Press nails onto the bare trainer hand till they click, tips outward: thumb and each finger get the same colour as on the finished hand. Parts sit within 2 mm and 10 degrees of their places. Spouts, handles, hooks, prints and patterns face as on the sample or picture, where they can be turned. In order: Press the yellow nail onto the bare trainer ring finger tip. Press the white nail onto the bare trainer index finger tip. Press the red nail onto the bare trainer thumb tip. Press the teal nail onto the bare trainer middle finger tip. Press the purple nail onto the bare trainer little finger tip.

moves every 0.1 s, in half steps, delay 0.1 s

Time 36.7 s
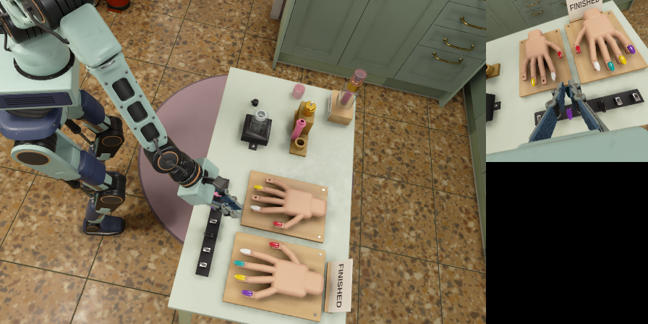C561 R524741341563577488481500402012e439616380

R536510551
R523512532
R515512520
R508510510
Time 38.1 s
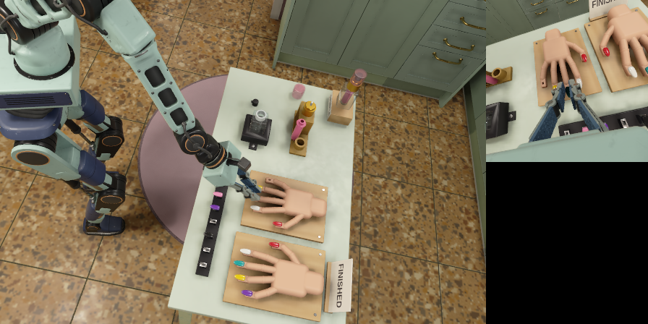C561 R537745353562577488481500402012e449619388

R504510501
R499512498
R500512500
R500508500
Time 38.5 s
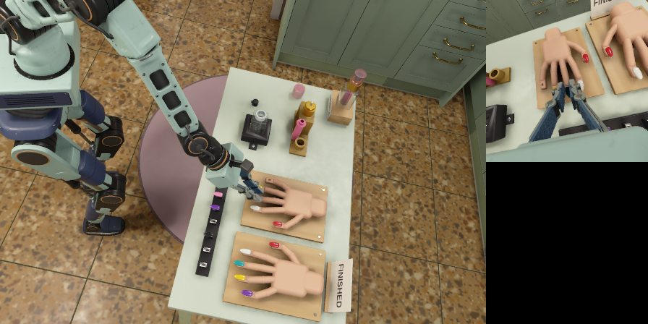C561 R539747353563577488481500402012e451621388

hold
hold
R500502500501500502510
R500502500501500502507
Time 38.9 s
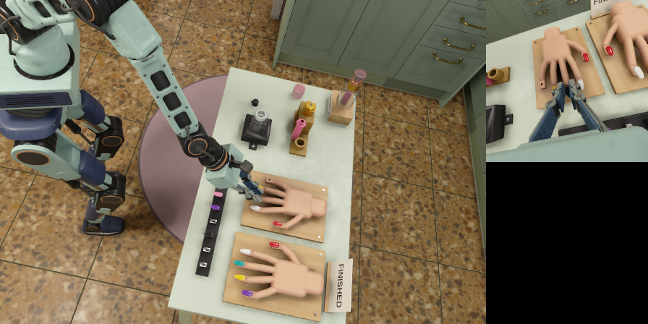C561 R539748353563577488481500402012e452621388

hold
hold
R500494500
R502484499
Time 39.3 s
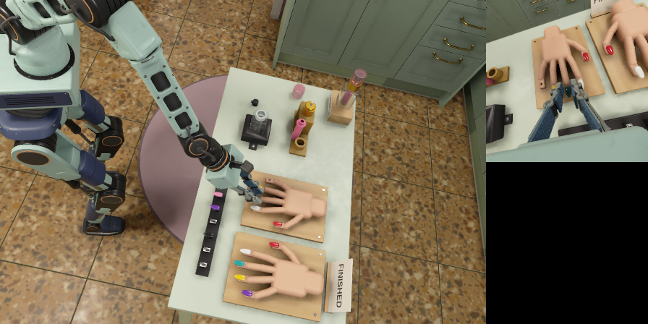C561 R539748353562577488481500402019e452621387

R502480499
R500486500
R500496500500500500481
R501502502
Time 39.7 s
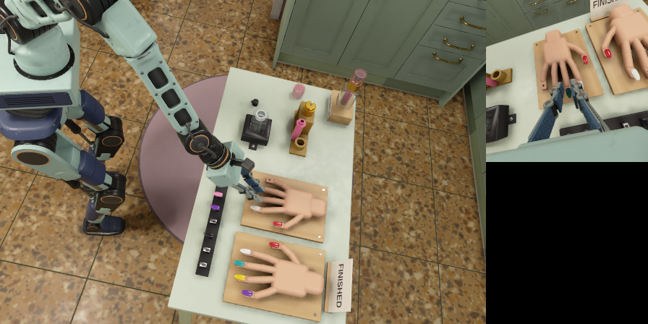C561 R539745353562577488481500402019e449619387

R500508500
R500512500
R500518500
R500524500
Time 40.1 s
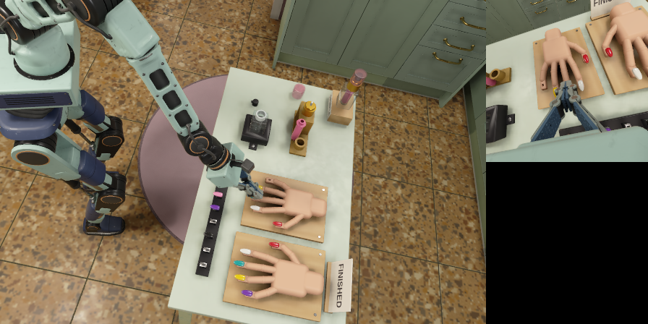C561 R539746353562577488481500402000e451620387

R500534500e517520494
R500546500e521526493
R500552500e522528497
Re518526496
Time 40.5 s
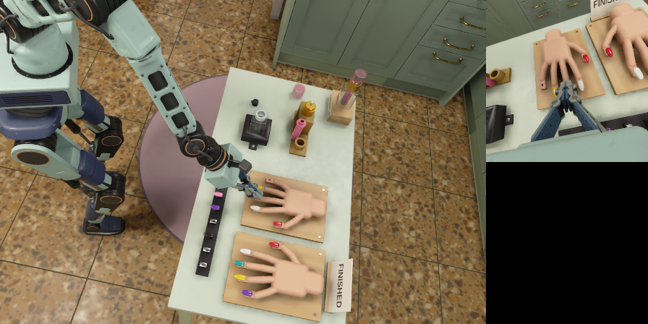C561 R539747353565575487481500402000e453622388

hold
hold
R500534500
R500516500502500508518
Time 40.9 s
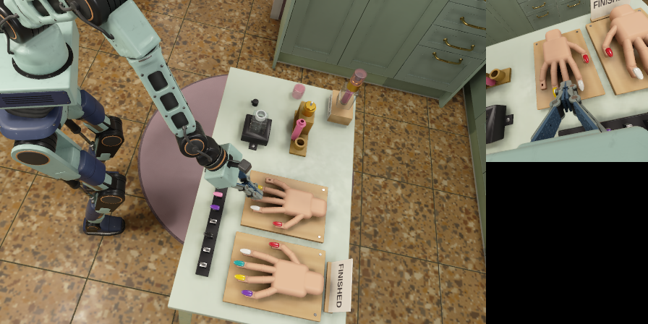C561 R539747353565575487481499402000e453622388

R500498500
R497482499
R488476496
R477476493
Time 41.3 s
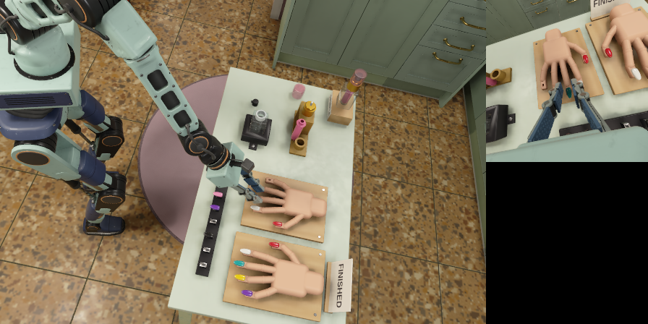C561 R538745353562577488481500402024e449620386

R460484488
R443488479
R429494475
R422500473
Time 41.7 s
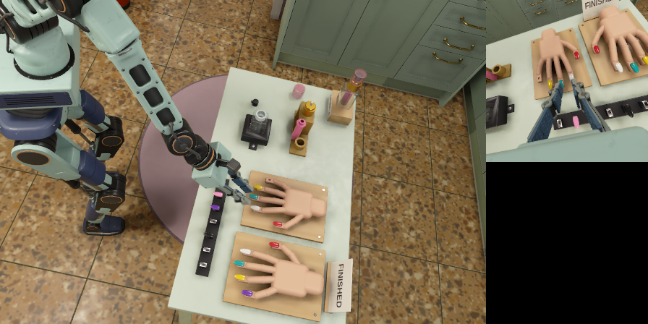C561 R528741350562577488481500402024e443615385

R429504475
R440504478
R460506486
R474508492501500502500
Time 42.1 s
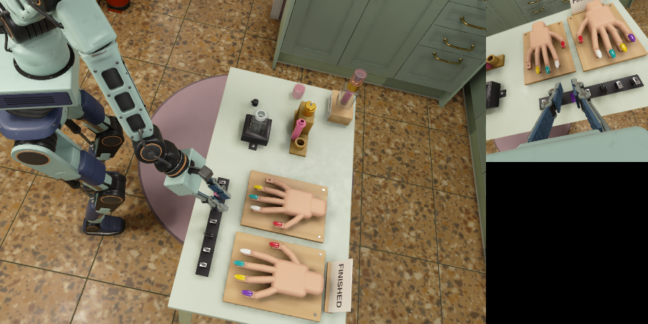C561 R513742345562577488481500402024e437612384

R487506494
R495504497
hold
hold
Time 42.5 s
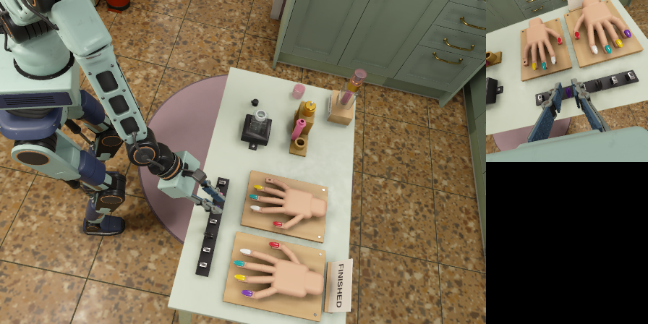C561 R511742344562578488481500402024e436612383

R503512501e504508492
R503524503e511516490
R503524501
R502516499
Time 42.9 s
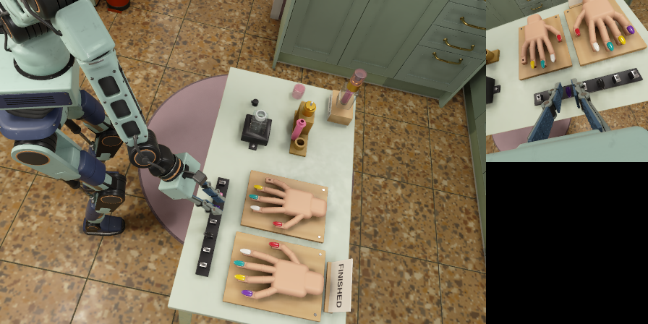C561 R511746344562578488481500402024e437613381

R500510500
R500506500
hold
hold
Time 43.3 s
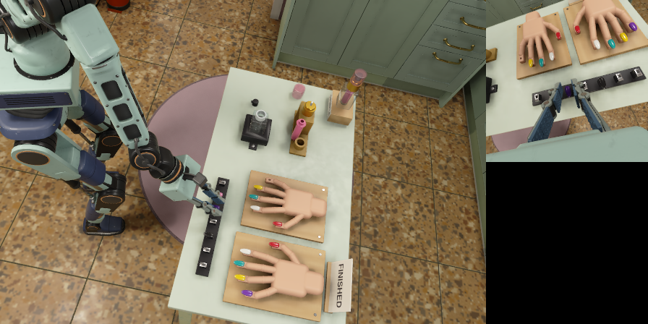C561 R511748344562578488481500402024e439615381

hold
R500500500500500500476
hold
hold
hold
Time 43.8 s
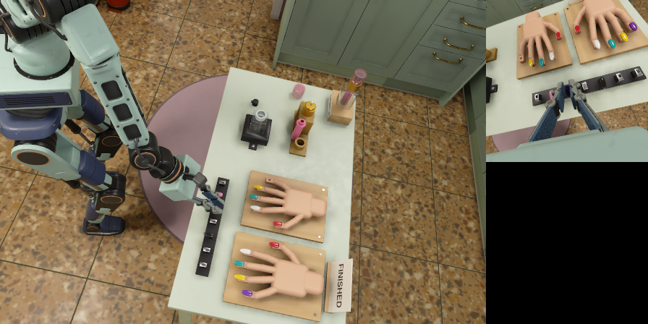C561 R511748344562578488481500402012e439615381

hold
hold
hold
hold
R500490500
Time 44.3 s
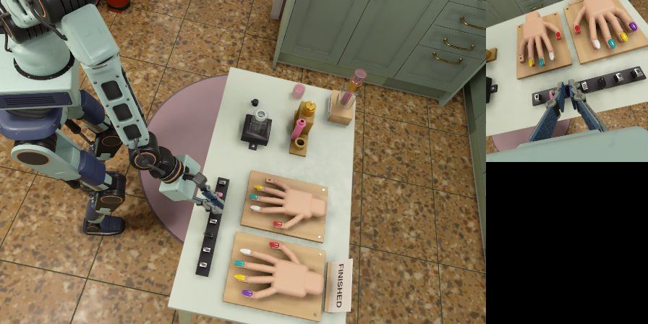C561 R511748344562578488481500402012e439615381

R503480501
R508472506
R520474515
R536480526
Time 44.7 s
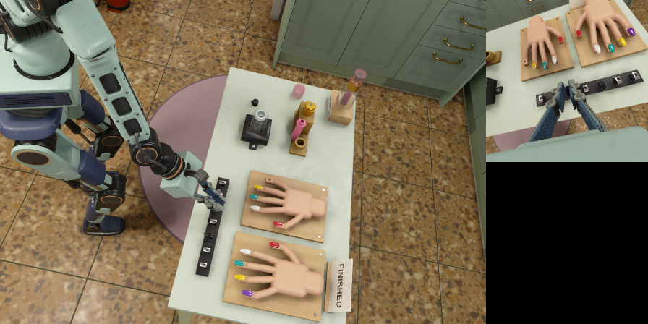C561 R513743345562578488481500402012e437613382

R550490538
R564496547
R569500551
R572500554
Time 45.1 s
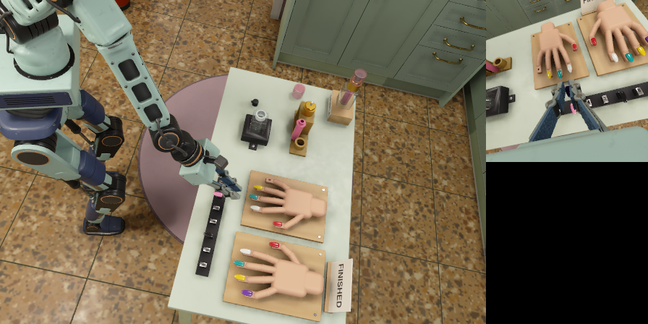C561 R525741354562578488481500402012e441612387

R570502553
R564504548
R553510540
R536514526
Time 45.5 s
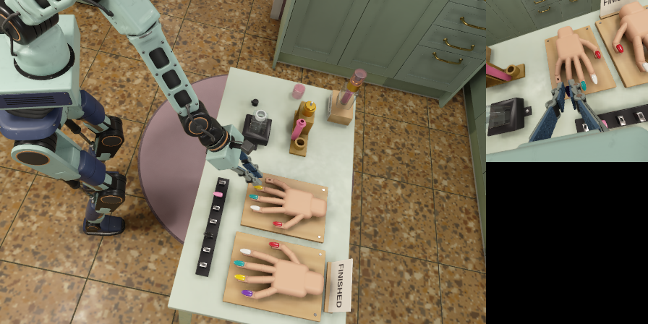C561 R539742364562578488481500402012e450615395

R522512516
R511508507
R505502503
hold
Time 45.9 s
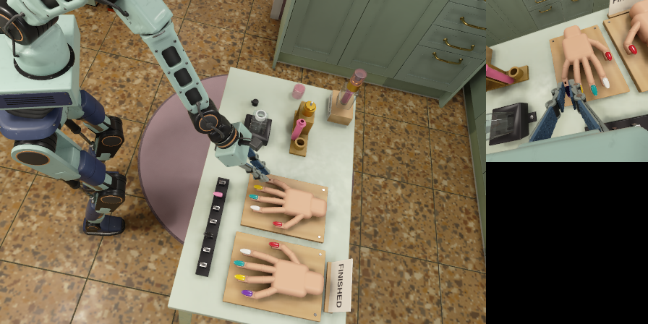C561 R544744367562578488481500402012e455618398

hold
hold
R513500500
R527502500
R527504500
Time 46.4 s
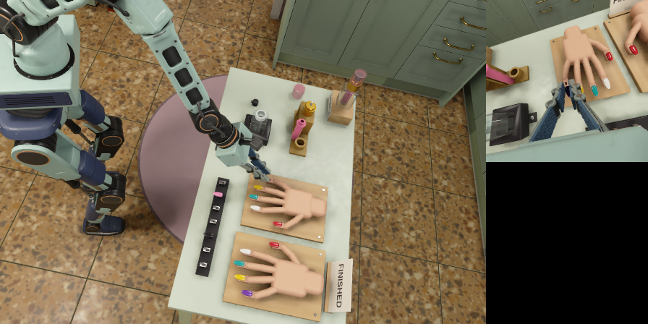C561 R545744367562578488481500402012e455618398

R518506498
R510508499
R502512499
R500512500
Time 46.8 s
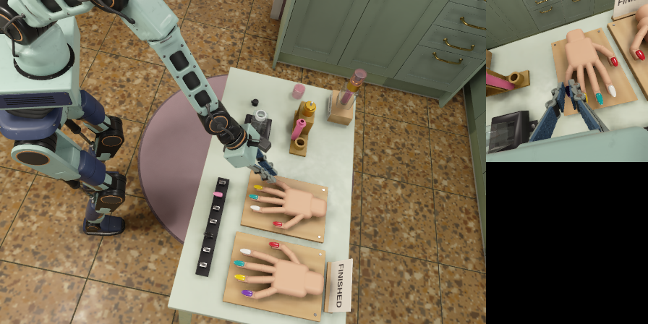C561 R549746367562578488481500402012e457621397

R501510502
R500506500e500504494
Re497502490
hold
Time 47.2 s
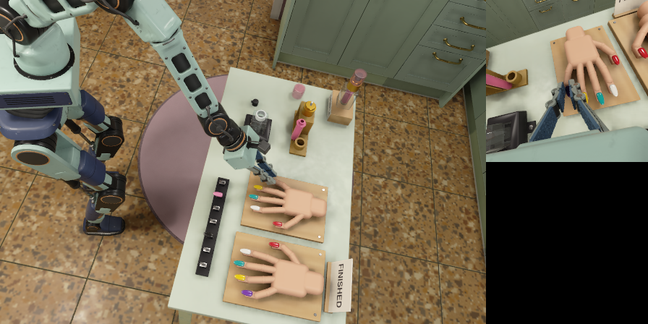C561 R549747367562578488481500402012e458622397

hold
R500502500500500500510
R500502500500500500506
hold
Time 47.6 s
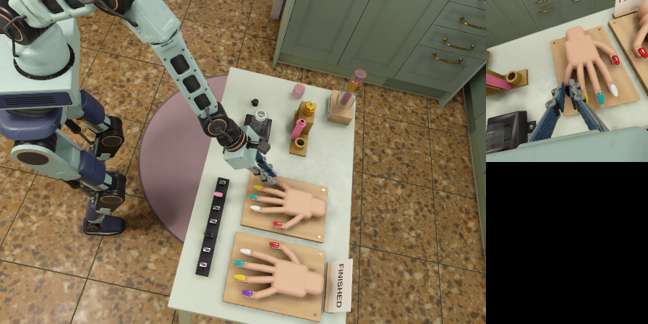C561 R549747367562577488481500402012e458622397

hold
R500494500
R500484500
R502482499
